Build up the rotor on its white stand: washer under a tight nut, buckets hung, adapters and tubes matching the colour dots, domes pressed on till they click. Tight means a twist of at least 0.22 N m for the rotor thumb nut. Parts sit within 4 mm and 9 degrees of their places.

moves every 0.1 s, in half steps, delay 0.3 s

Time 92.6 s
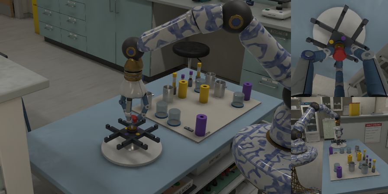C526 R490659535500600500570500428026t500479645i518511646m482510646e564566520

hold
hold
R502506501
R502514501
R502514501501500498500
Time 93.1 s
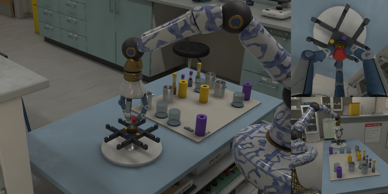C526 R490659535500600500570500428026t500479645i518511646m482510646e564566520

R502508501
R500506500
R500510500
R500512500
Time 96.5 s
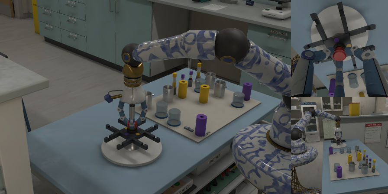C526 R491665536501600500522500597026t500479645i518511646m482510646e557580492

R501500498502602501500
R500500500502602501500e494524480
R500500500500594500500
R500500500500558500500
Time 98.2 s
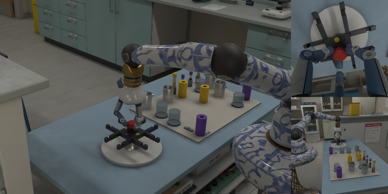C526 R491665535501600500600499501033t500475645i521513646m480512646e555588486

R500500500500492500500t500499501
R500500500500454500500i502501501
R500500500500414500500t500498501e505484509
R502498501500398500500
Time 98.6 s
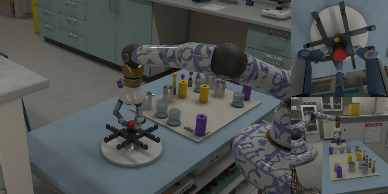C526 R491665535501600500600499501038t500473645i523514646m477513646e555588486

R502500501500394500500
R500500500500392500500e506480516
R499498502500392500500
R500500500500392500500
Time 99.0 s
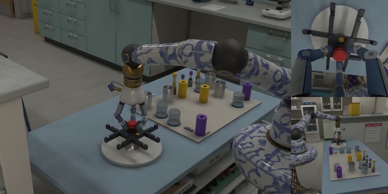C526 R491665535500600500580499560041t500471646i525514647m476514647e556583489

R502500501498394499500e506482520
R500500500498392499500
R499500502500392500500
R502498501500394500500
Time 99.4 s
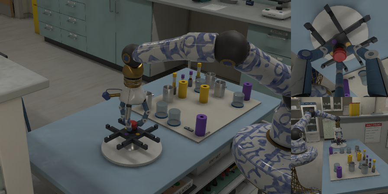C526 R491665535500600500510500600041t500471647i525514647m476514647e557579493

R502498501500394500500e506486520
R500500500500392500500
R500502500500392500500
R500500500498394499500
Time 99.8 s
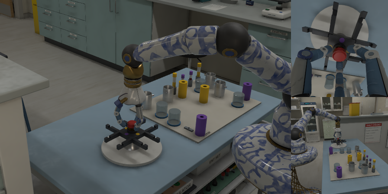C526 R491665536500600500434500575041t500471647i525514647m476514647e559575498

R500500500499394497500e502490523
R500498500500392500500
R500500500500392500500
R501500503500392500500
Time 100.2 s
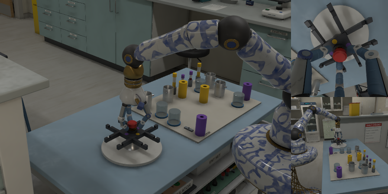C526 R491665536500600500400500503041t500471647i525514647m476514647e560572504

R500500500500392500500e505492522
R500500500500394500500
R500500500500394500500
R501500503498392499500
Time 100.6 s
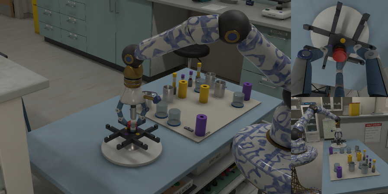C526 R491665536500600500430500428041t500471647i525514647m476514647e561569510

R502500501499394497500e502496523
R500500500500392500500
R501500498500400500500
R502500501500438500500
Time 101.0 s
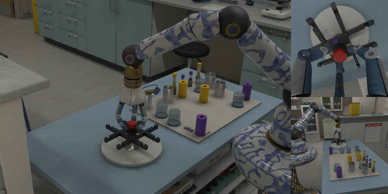C526 R491666536501600500505500400041t500471647i525514647m476514647e562568516

hold
hold
Rt500503500i497498500m503499500
Rt500508500i492495500m507496500
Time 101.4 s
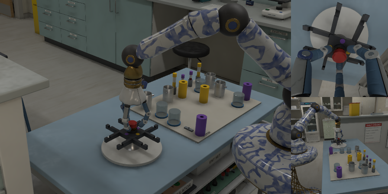C526 R491666536501600500559500419041t500471647i525514647m476514647e562567519

Rt500512500i489494500m510494500
Rt500504499i494497498m506497498
Rt500512493i483490489m519489489
Rt500523486i471483478m531482477
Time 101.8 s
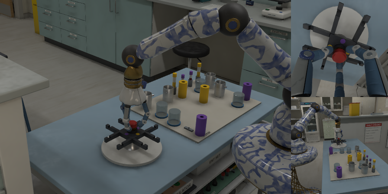C526 R491666536501600500559500419031t500477647i520511647m479512648e562567519

R499498502500506500500
R499496502500544500500
R499496502500586500500t500523487i471484479m531482478e497504474
R502496501502606501500t500526484i466482474m533479473
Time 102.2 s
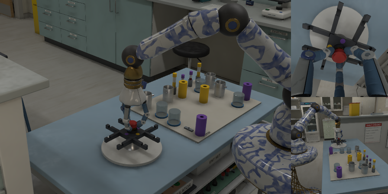C526 R491666536501600500557500418027t500479645i518510646m481511646e562568519

R502496501502608501500t500529482i463481470m536476469
R501496503500608500500t500530481i461480467m537475467
R501496503500608500500
R500496500502608501500i461480467e496508467
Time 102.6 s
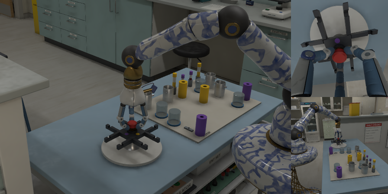C526 R491666536500600500488500401027t500479645i519509646m482512646e561568514

R500496500502608501500
R501496503500608500500
R501496503500608500500
R501496503502606501500e495514469
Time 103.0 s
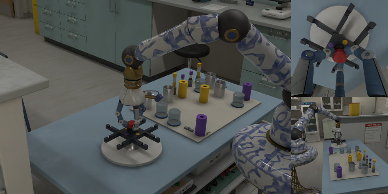C526 R491666535500600500419501441026t500479645i519509645m482512645e560570508

R501496503502608501500i460481467m535474467
R501494503500608500500
R501494503500608500500
R501496503502606501500e494516471
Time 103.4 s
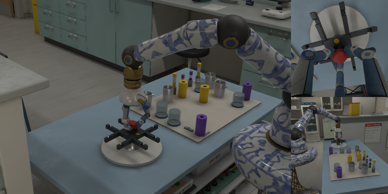C526 R491666535500600500402500519026t500479645i519509645m483512645e559573502

R502496501502606501500
R502496501500608500500
R501494503500608500500e492522474
R502494501500608500500
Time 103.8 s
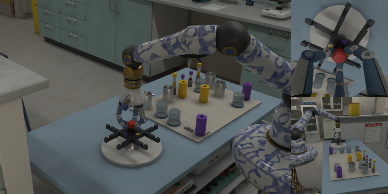C526 R491666535500600500447500585026t500479645i518509645m482511645e558576497

R502496501500608500500
R502496501500608500500
R502494501501608498500i461482468e493524477
R502494501500606500500
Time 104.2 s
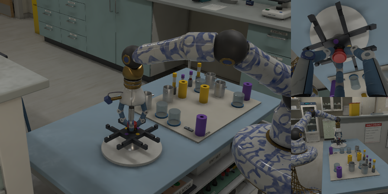C526 R491666536500600500526500597026t500479645i518510645m482511645e556581492

R502494501502606501500
R502494501502608501500
R500494500500600500500e494524484
R501494498500562500500
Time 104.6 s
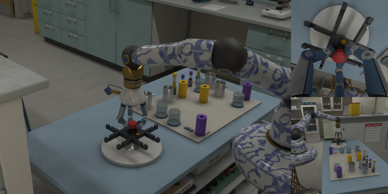C526 R491666536500600500588500547026t500479645i518510645m481511646e555586487

R501494498500522500500
hold
hold
Rt500516492i478489487m521485487
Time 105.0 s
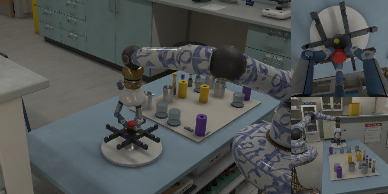C526 R491666536500600500600500500026t500479645i518510645m481511646e554589485

Rt500499500i499500500m501500500
Ri501500500m499500500
R500496500t500499500i501501500m499500500
Rt500499499i500501499m499500499
Rt500498499i501501499m498501499
Rt500497500
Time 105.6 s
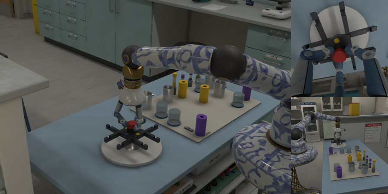C526 R491666536500600500600500500032t500476645i521512646m479512646e554589485

Rt500499501
R502500501500476500500i502501500m498501500
R502500501500432500500t500499501i503502501m498501501
R500500500500402500500t500498501m498501501
R500498500500394500500t500497501e506480516
R500498500500392500500
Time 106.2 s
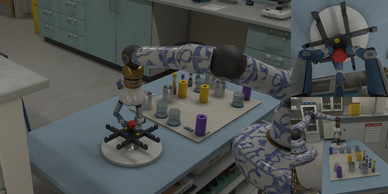C526 R491666536500600500599500515036t500475646i522513646m477513646e555587486

R500498500500392500500i501500500
R500498500500394500500t500499500e505480518
R502500501501394498500
R502500501501392498500
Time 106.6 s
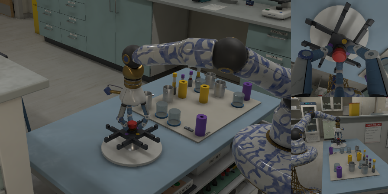C526 R491666536500600500557500582040t500472647i524514646m476514646e556582490

R500500500498392499500
R500498500498392499500e505484522
R500498500500394500500
R500500500500392500500
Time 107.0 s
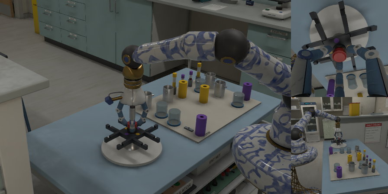C526 R491666536501600501479499598041t500471646i525514646m476514646e557578495

R501498503498392499500
R502500501498394499500e505486522
R500500500500394500500
R500500500500392500500
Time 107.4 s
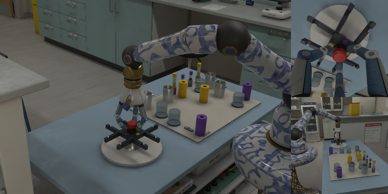C526 R491666536500600500414500551041t500471646i525514646m476514646e559574501

R500498500500392500500
R500498500500394500500
R501498498500394500500e503492521
R500500500500394500500
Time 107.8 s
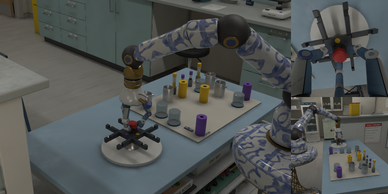C526 R491666536500600500404500472041t500471646i525514646m476514646e560571506

R500500500501392498500
R500498500501392498500
R502500501498392499500e504494524
R502500501498392499500
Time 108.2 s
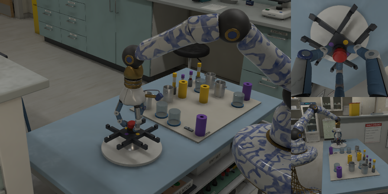C526 R491666536500600500454500411041t500471646i525514646m476514646e561569512

R500500500500394500500
R500500500500418500500
R500498500500462500500
R500498500
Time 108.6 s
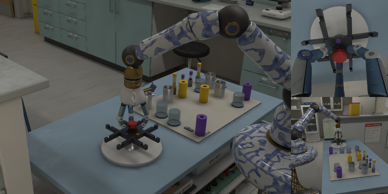C526 R491666536501600500535500406041t500471646i525514646m476514646e562568518

R500500500500500500500
Rt500505500i495498500m504498500
Rt500511500i490495500m509495500
Rt500512500i490494500m510494500
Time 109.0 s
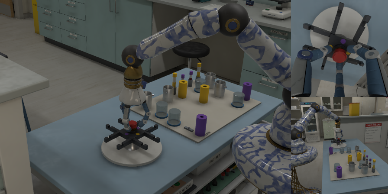C526 R491666536501600501559500419041t500471646i525514646m476514646e562568519

Rt500503499i496497498m505497498
Rt500513492i481489488m520488488
Rt500525484i468482475m533481474
Rt500524486i470483478m532483477
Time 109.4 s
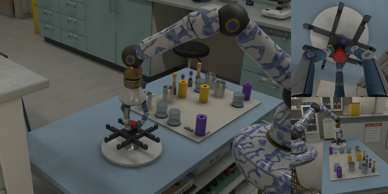C526 R491666536501600501559500419030t500478648i520511648m479512648e562568519

Rt500521488i472485481m530484480
R500496500500524500500
R502496501500568500500i472486481
R502496501500598500500e498502472
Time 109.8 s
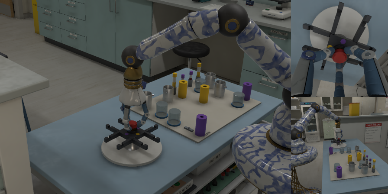C526 R491666536501600501559500419027t500480645i519509645m480511646e562568519

R500496500502606501500t500524486i468485477m532481476
R500496500502608501500t500527483i464483472m535479471
R500496500500608500500t500529481i461481468m537477467
R500496500500608500500e497508470
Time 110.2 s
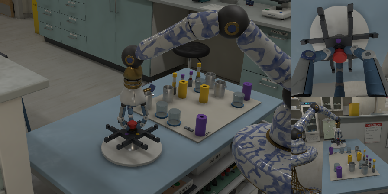C526 R491666536501600500498500400027t500480645i520509645m481512646e561569514

R500496500502606501500i461481468m536476468
R500496500502606501500
R499496502500608500500
R499496502500608500500e494514471
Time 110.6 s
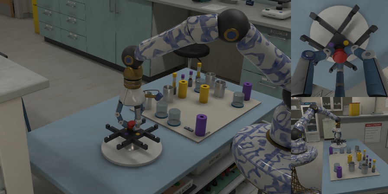C526 R491666536501600500426501433026t500480645i519509645m482512645e560570508

R499496502502608501500i460482468
R500496500502608501500
R501496503502606501500
R501496503500608500500e493516472
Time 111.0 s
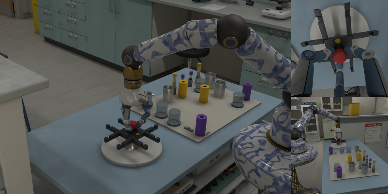C526 R491666535501600500400501509026t500479645i519509645m482512645e559573502

R501496503500608500500
R501496503502608501500
R501496503502608501500
R501496503500608500500e494522475
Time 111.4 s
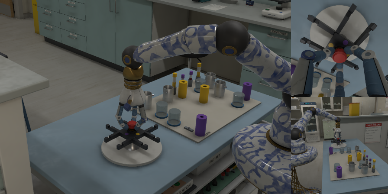C526 R491667535500600500439501579026t500479645i519509645m482511645e558576497

R501494503500606500500
R502494501501608498500i460483468m536476468
R502496501500608500500
R502496501500606500500e494524480
